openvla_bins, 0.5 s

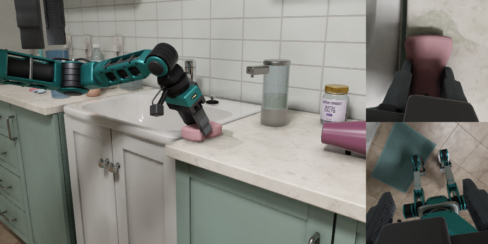R -206 -125 541, 1 96 26, 3 26 -96, 94. L 43 13 927, 44 74 51, 62 16 -77, 40. Camera 1145, -1 -96 -26

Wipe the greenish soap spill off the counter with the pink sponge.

128 128 128 128 128 128 255 155 125 165 128 128 128 103
